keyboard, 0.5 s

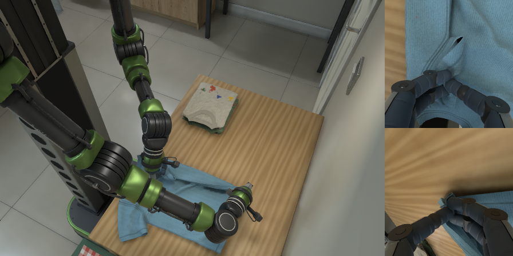R 163 986 444, 22 82 53, -59 54 -60, 0, tips 0 -3 140, 12 7 144, -12 7 144. L -121 982 525, 6 99 12, -32 14 -94, 0, tips 0 4 141, 12 -5 144, -12 -6 144. Base. Camera 1805, 0 81 59, 100 1 0

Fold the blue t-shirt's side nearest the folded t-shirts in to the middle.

R> a5 f2 s7 k2 j1 thumb 0 -21 13 index 0 18 9 middle 0 16 8 L> a2 f2 s8 k1 thumb 0 21 13 index 0 -17 8 middle 0 -18 8
